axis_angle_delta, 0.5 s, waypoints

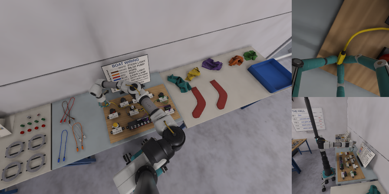R 654 2 14, 0 0 -100, -95 30 0, 9, tips 0 -13 200, 9 6 199, -7 5 199. Base. Camera 34 -42 1105, 38 -27 -89, -59 -81 0

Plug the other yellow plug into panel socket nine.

position: 0.0 -0.1 -0.2; rotation: -0.60 -0.76 0.27 0.2; gripper: 0.0; thumb: 0.0 0.7 -0.2; index: -0.5 -0.6 -0.2; middle: 0.3 -0.6 -0.2
base: 0.0 0.0 0.0
